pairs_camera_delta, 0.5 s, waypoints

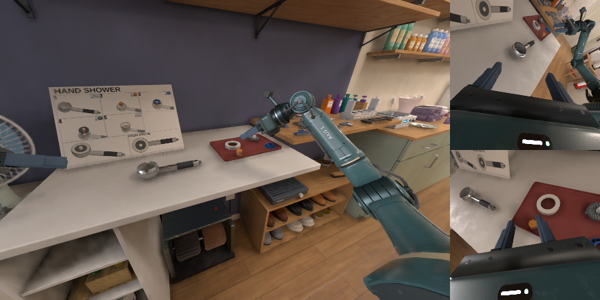R 82 -58 566, -71 39 59, 48 -34 81, 44. L -381 30 345, 70 12 70, 71 -12 -69, 92. Base. Head -20 26. Camera 304, 0 -89 -45

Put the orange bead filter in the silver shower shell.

R: position x=-6 y=+14 z=+21 rotation rx=+1.0 ry=+8.4 rz=-1.2 | L: position x=+5 y=-1 z=+27 rotation rx=-5.8 ry=+4.2 rz=+2.5 | base forward=+0 left=+0 turn_left=+0.0 | head pan=+0.1 tilt=+0.0
